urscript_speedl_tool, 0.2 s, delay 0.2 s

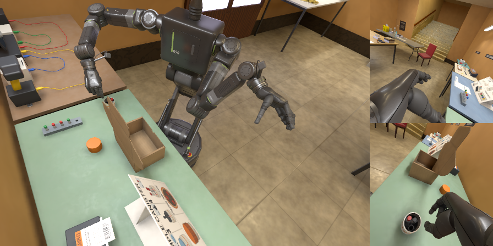R -350 739 784, 10 99 3, 35 0 -94, 10, tips 15 29 124, 15 65 125, 6 44 71, -10 41 61, -22 39 56. L 384 463 433, -10 51 -85, -98 12 19, 96, tips 15 12 123, 21 -106 124, 4 -106 125, -13 -107 122, -28 -104 102. Base. Camera 1648, 11 76 65, 99 -14 0

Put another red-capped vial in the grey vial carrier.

speedl(in_tool([-0.213, 0.105, -0.028, -0.04, 0.00, 0.37]), a=5) # right
rq_move(227) # right
set_thumb([0.000, 0.000, 0.000]) # right
set_index([0.000, 0.000, 0.000]) # right
set_middle([0.000, 0.000, 0.000]) # right
set_ring([0.000, 0.000, 0.009]) # right
set_little([-0.001, 0.000, 0.005]) # right
speedl(in_tool([0.001, 0.001, 0.002, 0.00, 0.00, 0.00]), a=5) # left
rq_move(0) # left
set_thumb([0.000, 0.000, 0.000]) # left
set_index([0.000, 0.000, 0.000]) # left
set_middle([0.000, 0.000, 0.000]) # left
set_ring([0.000, 0.000, 0.000]) # left
set_little([0.000, 0.000, 0.000]) # left
set_base([0.000, 0.000, 0.00])
